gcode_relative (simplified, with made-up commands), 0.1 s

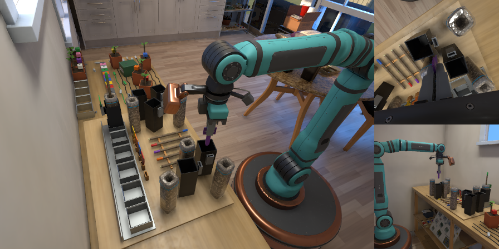R 567 159 1042, 0 0 -100, -5 100 0, 2. Camera 696 626 1490, -9 -74 -67, -100 5 8

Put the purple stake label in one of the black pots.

G91 G1 X-2.7 Y-0.3 Z-8.4 A0.1 B0.0 C1.0 S0.0
